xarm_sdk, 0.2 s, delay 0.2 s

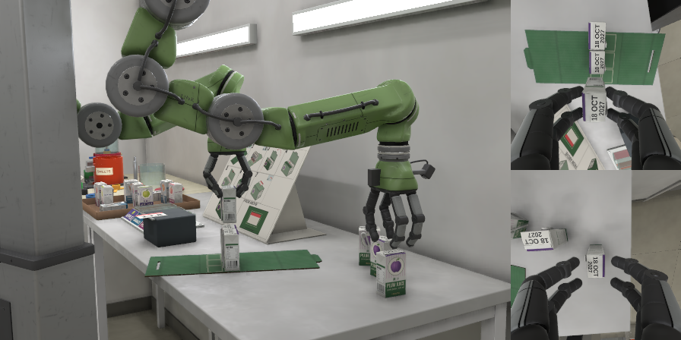R 378 -465 113, 0 1 -100, -53 -85 0, 46, tips 18 -31 146, 18 31 146, -18 31 146, -18 -30 146. L 422 -32 162, 0 0 -100, -65 76 1, 28, tips 18 20 146, 18 -25 147, -18 -25 146, -18 24 146. Base. Camera -651 -881 387, 81 58 -13, 58 -82 -2
right.set_servo_cartesian([378.4, -464.6, 113.5, -179.7, 0.2, -32.1])
right.set_gripper_position(307)
right.move_thumb(18.5, -31.0, 146.0)
right.move_index(18.4, 30.6, 146.3)
right.move_middle(-18.4, 30.5, 145.9)
right.move_ring(-18.4, -30.0, 146.2)
left.set_servo_cartesian([422.5, -32.0, 162.2, 179.7, -0.1, -139.3])
left.set_gripper_position(192)
left.move_thumb(18.5, 19.6, 146.3)
left.move_index(18.4, -24.8, 146.5)
left.move_middle(-18.4, -24.6, 146.3)
left.move_ring(-18.4, 24.0, 145.8)
base.move(0.0, 0.0, 0.0)

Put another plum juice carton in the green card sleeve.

right.set_servo_cartesian([377.4, -462.6, 92.6, -180.0, -0.1, -32.1])
right.set_gripper_position(283)
right.move_thumb(18.5, -29.7, 146.9)
right.move_index(18.4, 29.3, 147.2)
right.move_middle(-18.4, 28.1, 146.1)
right.move_ring(-18.4, -29.2, 147.1)
left.set_servo_cartesian([418.9, -34.2, 94.3, 179.9, -0.3, -139.5])
left.set_gripper_position(91)
left.move_thumb(18.4, 14.2, 144.6)
left.move_index(18.4, -17.2, 145.0)
left.move_middle(-18.4, -19.2, 145.1)
left.move_ring(-18.4, 17.4, 144.1)
base.move(0.2, 0.1, 0.0)
